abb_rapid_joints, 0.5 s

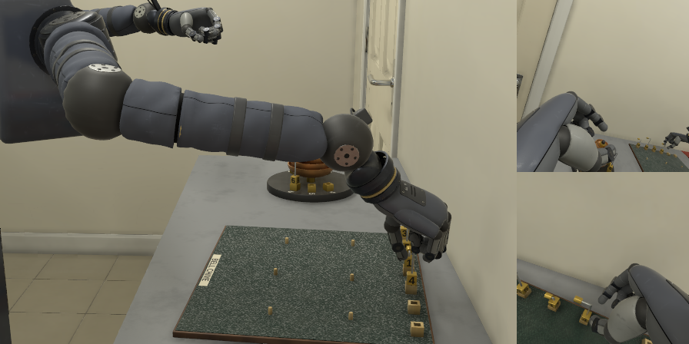R joints 108 104 -115 77 102 -41 10, 409 -698 78, 20 27 -94, 81 -59 0, 9, tips 15 29 124, 15 64 125, 6 43 74, -10 41 66, -22 39 59. L joints 68 70 -66 130 117 -14 31, 435 70 310, -14 -92 -36, -91 27 -33, 11, tips 15 -28 124, 15 -65 126, 6 -43 74, -10 -40 67, -21 -39 59. Torso joints 694. Base. Camera -248 -1460 491, 45 85 -29, 88 -47 0
T_ROB_R: MoveAbsJ [107.7,104.4,-115.5,77.4,101.6,-41.3,9.5], vmax, fine, tool0;
T_ROB_R: g_MoveTo 9.1;
T_ROB_R: Set_thumb [15.4,29.5,124.2];
T_ROB_R: Set_index [15.1,64.1,125.4];
T_ROB_R: Set_middle [6.4,43.0,73.7];
T_ROB_R: Set_ring [-9.8,40.5,65.8];
T_ROB_R: Set_little [-21.6,39.1,59.3];
T_ROB_L: MoveAbsJ [68.4,70.5,-66.1,129.5,117.1,-13.9,31.2], vmax, fine, tool0;
T_ROB_L: g_MoveTo 11.2;
T_ROB_L: Set_thumb [14.7,-28.1,124.1];
T_ROB_L: Set_index [15.4,-65.2,125.5];
T_ROB_L: Set_middle [5.8,-43.5,74.2];
T_ROB_L: Set_ring [-10.2,-40.2,66.5];
T_ROB_L: Set_little [-21.2,-39.3,59.2];
Set_torso [694.2];
Set_base [0.0,0.0,0.0];

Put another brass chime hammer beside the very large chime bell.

T_ROB_R: MoveAbsJ [106.0,102.4,-122.2,77.5,105.0,-33.3,9.2], vmax, fine, tool0;
T_ROB_R: g_MoveTo 9.0;
T_ROB_R: Set_thumb [15.4,29.6,124.2];
T_ROB_R: Set_index [14.7,64.6,125.2];
T_ROB_R: Set_middle [6.2,43.3,73.2];
T_ROB_R: Set_ring [-9.8,40.6,65.9];
T_ROB_R: Set_little [-21.4,39.2,59.2];
T_ROB_L: g_MoveTo 11.6;
T_ROB_L: Set_thumb [14.9,-28.6,124.1];
T_ROB_L: Set_index [15.3,-65.0,125.5];
T_ROB_L: Set_middle [5.7,-43.5,74.3];
T_ROB_L: Set_ring [-10.3,-40.1,66.1];
T_ROB_L: Set_little [-20.7,-39.3,59.3];
